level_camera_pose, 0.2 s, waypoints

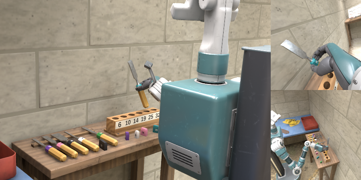R 40 333 1436, -65 40 65, 61 -24 76, 19, tips 15 30 124, 24 63 125, 6 64 125, -10 43 56, -22 42 51. Base. Camera 502, 1 24 97, 100 -5 0
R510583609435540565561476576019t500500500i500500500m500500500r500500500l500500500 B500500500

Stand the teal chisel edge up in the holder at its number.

R515583609439526575576491565004t501517495i499493498m500492497r500499500l501499501
